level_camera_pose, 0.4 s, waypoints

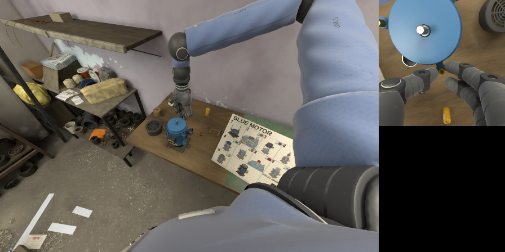R -35 524 536, 0 100 0, -65 0 76, 10, tips 0 -17 177, 15 14 178, -15 16 178. Base. Head -20 49. Camera 712, 0 76 65, 100 0 0
R491631384500600500435500576010t500500500i500500500m500500500 B500500500 E500500

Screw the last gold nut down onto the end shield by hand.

R493631382500600501436500577010t500499499i500501500
